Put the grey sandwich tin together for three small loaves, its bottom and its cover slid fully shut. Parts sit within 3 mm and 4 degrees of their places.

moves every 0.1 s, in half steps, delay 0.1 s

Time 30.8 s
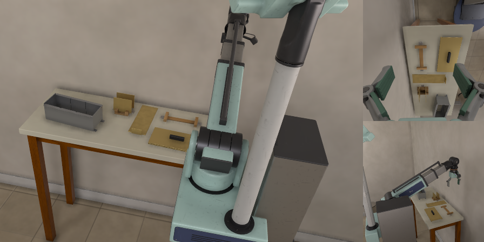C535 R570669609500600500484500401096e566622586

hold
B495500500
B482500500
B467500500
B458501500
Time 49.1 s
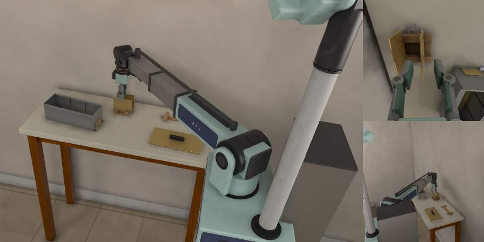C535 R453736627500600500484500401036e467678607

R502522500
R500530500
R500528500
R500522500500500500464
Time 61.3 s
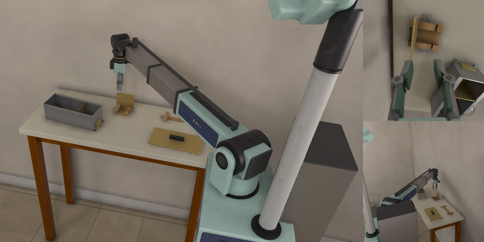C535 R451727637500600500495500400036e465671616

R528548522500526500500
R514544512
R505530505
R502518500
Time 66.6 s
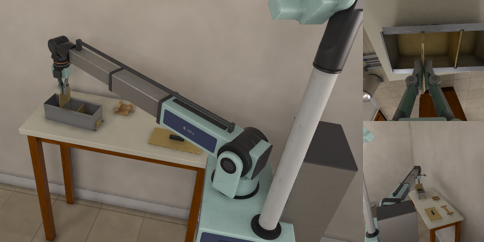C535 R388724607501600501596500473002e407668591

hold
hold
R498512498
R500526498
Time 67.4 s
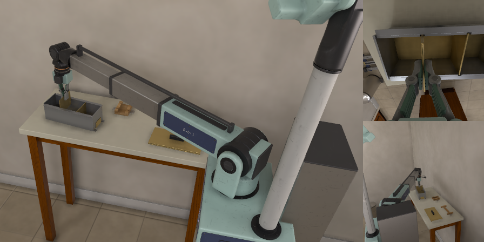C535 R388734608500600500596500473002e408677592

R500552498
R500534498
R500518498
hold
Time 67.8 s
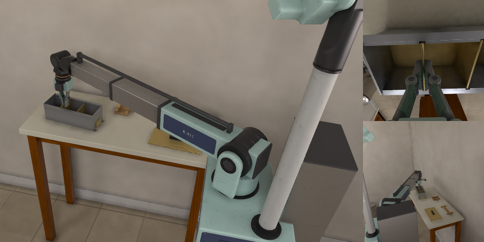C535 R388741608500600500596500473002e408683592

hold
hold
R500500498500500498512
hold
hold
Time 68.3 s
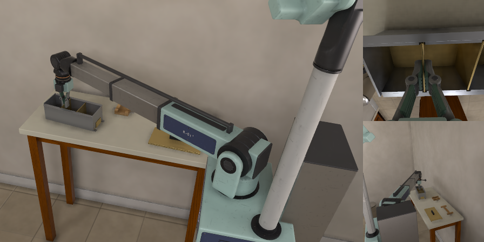C535 R388742608500600500596500473002e408684592

hold
hold
hold
hold
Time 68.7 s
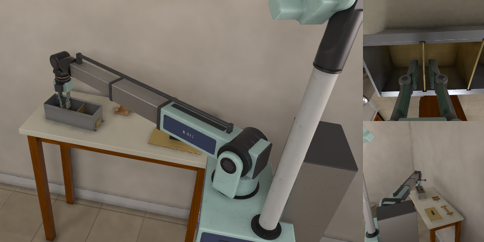C535 R388742607500600500596500473018e407684592

R500488500
R500474500
R504450499
R510432498500502500538
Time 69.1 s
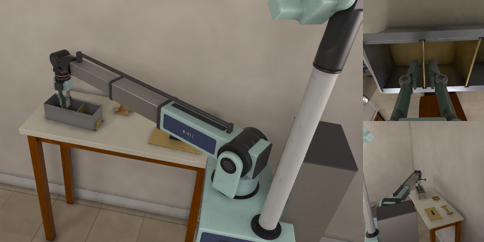C535 R388738607500600500596499473018e408680592

R526430496500508500500
R545440491500516500500
R576456482500524500500
R604464476500532500500
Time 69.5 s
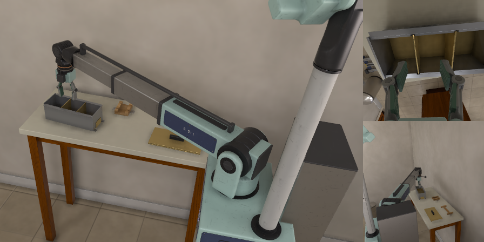C535 R396726606500600500594500465056e415670590

R627476470500540500500
R637484469500544500500
R643492470500546500500
R645498467500546500500
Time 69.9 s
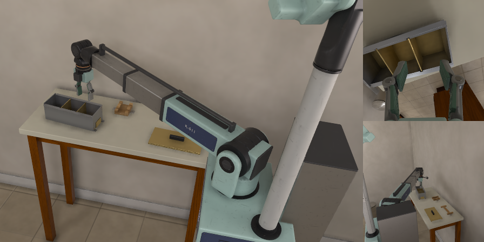C535 R416723601500600500583500445056e432667585

R645504467500548500500
R645506467500548500500
R645508469500546498500
R645510469500546498500
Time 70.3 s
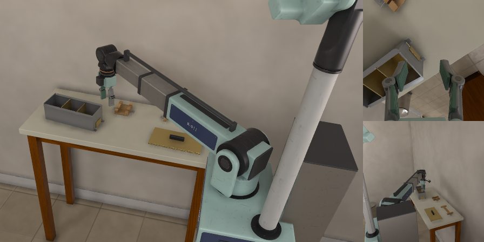C535 R446724595499600500560500420056e463668577

R645514467500546498500
R645516467500546500500
R645518467500546500500
R643520468500546500500
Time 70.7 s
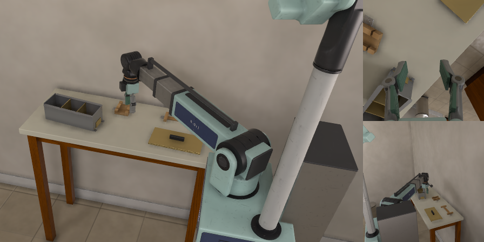C535 R472726589499600500535500406056e488670569

R643524468500546498500
R641528468500546498500
R641534468500546498500
R637538469500544498500
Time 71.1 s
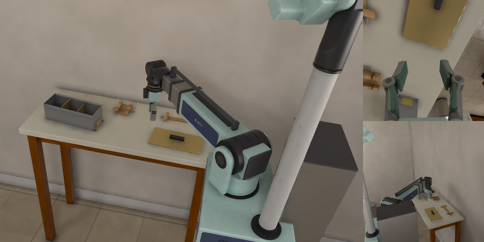C535 R495731584499600500510500401056e505673564

R627546472500540498500
R611552475500534498500
R582560481500526500500
R555562487500518500500
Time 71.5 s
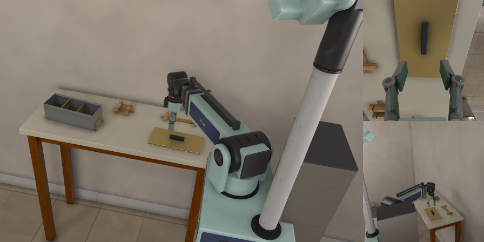C535 R517739579500600500486500401056e525680557

R527554494
R512540498500504498500
R504522499
hold
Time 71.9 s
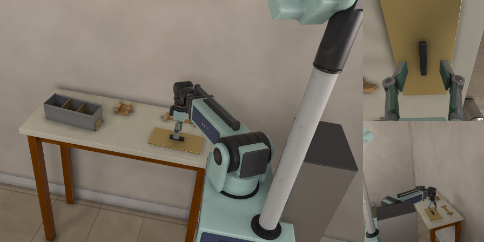C535 R522749578500600500480500402056e532688555

R500502500
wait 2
R500506500
R500512500
R500520500
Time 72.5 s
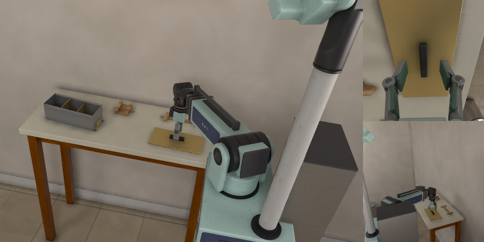C535 R523749578500600500480500402056e531689555

R500524500
R500524500
R500520500500500500460
R500512500500500500460
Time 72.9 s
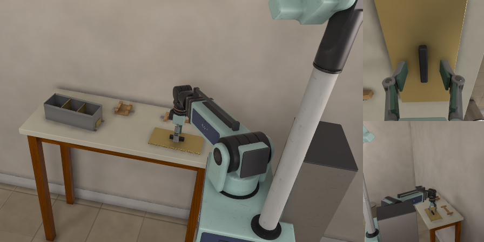C535 R523754578500600500480500402056e531693556

R500506500500500500460
R500502500500500500460
R500500500500500500464
hold
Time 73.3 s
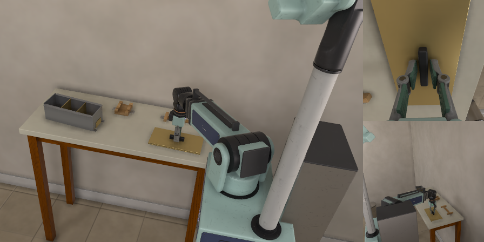C535 R523755578500600500480500402014e531693556

hold
hold
hold
R500488500
R498472500
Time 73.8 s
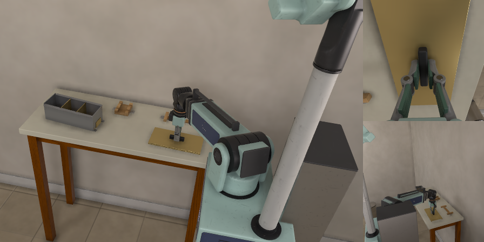C535 R523755578500600500480500402014e531693556

R490450502
R478434501
R452428505500502500500
R425428510500504500500
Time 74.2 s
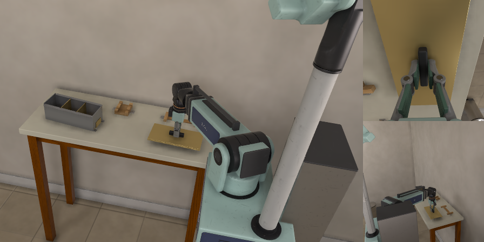C535 R520746579500600500480500402014e528685556

R397434514500504500500
R377440517500504500500
R365446519500504500500
R359454520500506502500
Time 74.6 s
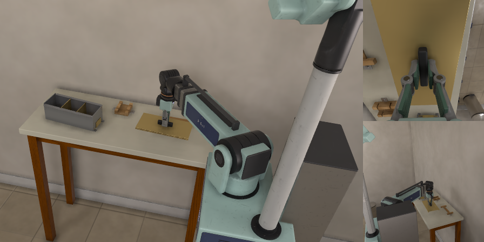C535 R501734581501600500477500403014e510676560

R357464520
R359476520500504502500
R375494517500504500500
R397512516
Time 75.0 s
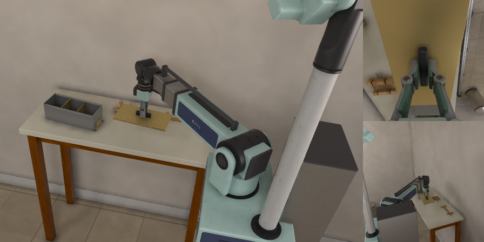C535 R476728585501600500474500403014e488672565

R427530511
R449540510
R463530510
R471516509500500502500
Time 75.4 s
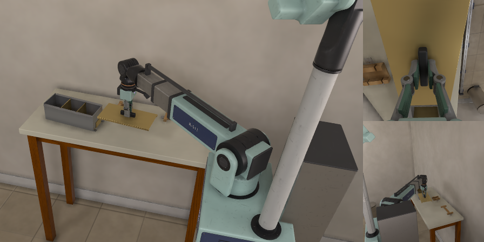C535 R462734587501600500473500404014e478677568

R481502505
hold
R498498500
hold
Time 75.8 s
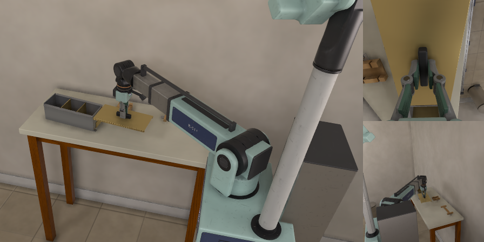C535 R459735588500600500473500404014e476678569

hold
R496498501
R494498503
R488498504
R486496504
R483496505
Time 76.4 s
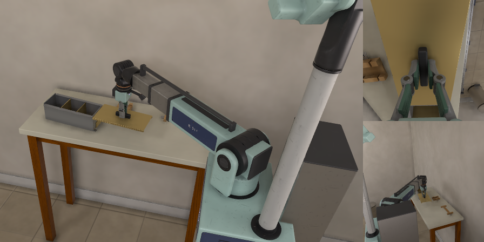C535 R458735588500600500473500404014e474678569

R481498505
R481498507
R484498504
hold
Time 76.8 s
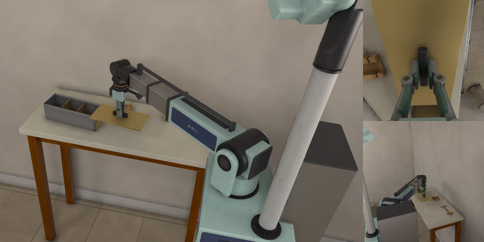C535 R455735589501600500473500404014e471678570

R496498501
hold
hold
hold
R490496504
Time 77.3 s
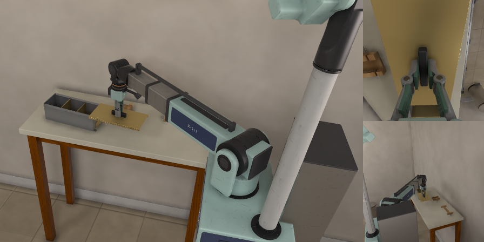C535 R454735589500600500473500404014e470678571

R477498508
R459498512
R444498515500500502500
R428498519
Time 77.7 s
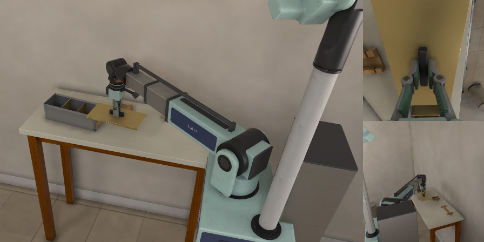C535 R449735591500600500473500404014e465678573

R417498523
R409496526
R405496527
R403498527
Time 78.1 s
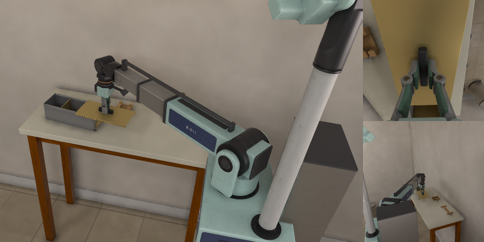C535 R436735594500600500473500404014e454678577

R403498527
R405496527
R405496527
R409496528
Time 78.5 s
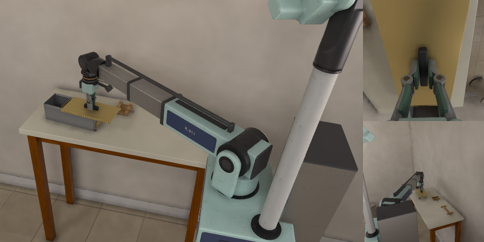C535 R416735600500600500473500404014e433678584

R415496525
R432496519
R452496514
R467496509
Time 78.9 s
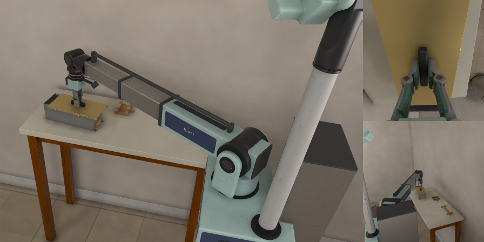C535 R402735604500600500473500404014e420678588

R477496506
R486496502
R494496501
hold
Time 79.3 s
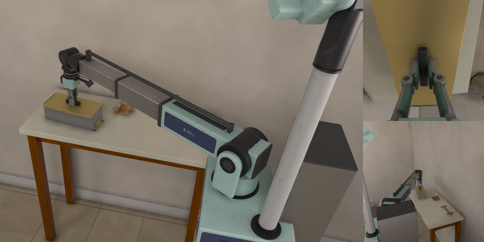C535 R398735605500600500473500404014e417678589

hold
R498496500500500500517
R498498500
hold
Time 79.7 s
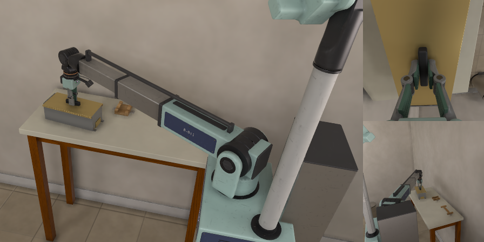C535 R398735605500600500473500404014e417678589

hold
hold
R502496500
R502488500
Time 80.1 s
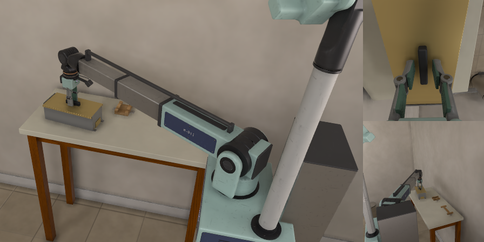C535 R398735605500600500473500404031e417677589

R500470500
R500448500
R500426500
R500408500
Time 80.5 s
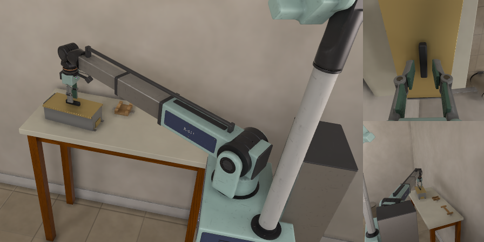C535 R398728605500600500473500404031e417673589

R500406500
R500414500
R500434498
R500454498
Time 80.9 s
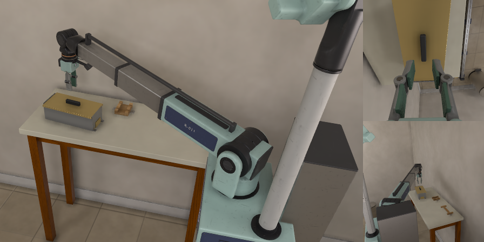C535 R398711605500600500473500404031e417656589

R500474500
hold
hold
hold
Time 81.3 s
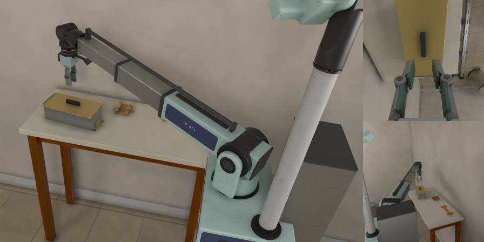C535 R398708605500600500473500404031e417653589

hold
hold
hold
hold
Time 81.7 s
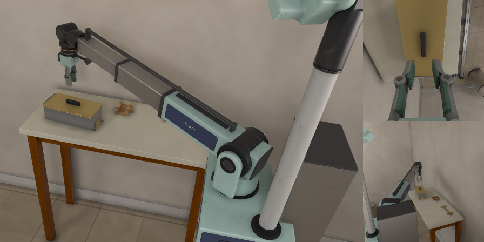C535 R398708605500600500473500404031e417653589

hold
hold
hold
hold
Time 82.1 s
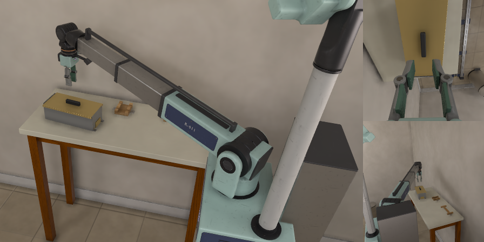C535 R398708605500600500473500404031e417653589

done
